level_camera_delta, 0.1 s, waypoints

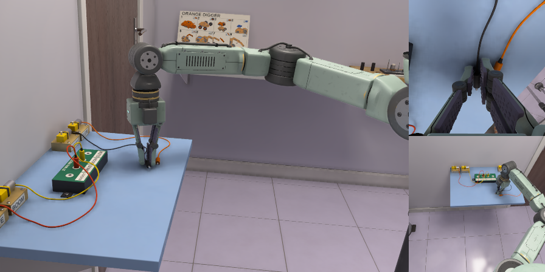R -120 438 936, 2 100 -6, 93 0 36, 10. Camera 459, 2 37 93, 100 -6 0

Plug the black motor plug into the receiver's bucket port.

R500470490506495507490
